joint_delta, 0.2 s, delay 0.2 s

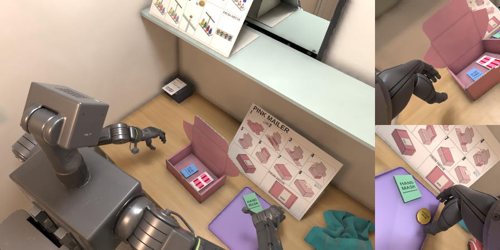R joints 25 70 -60 97 28 -36 63, 470 -401 922, 0 1 -100, 99 -16 0, 69, tips 12 -1 104, 18 80 106, 3 80 105, -11 80 102, -22 78 90. L joints 10 43 -38 119 18 -46 37, 470 126 999, 21 -22 -95, -91 32 -27, 36, tips 12 -15 105, 18 -63 105, 3 -64 105, -10 -64 102, -23 -66 91. Torso joints 903. Base. Camera -95 -419 2052, 53 37 -77, 57 -82 0

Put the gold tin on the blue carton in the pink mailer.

R493489502486485504509499t500502500i500500500m500498500r500499500l499501500 L500500500500500500500499t500500500 B500500500
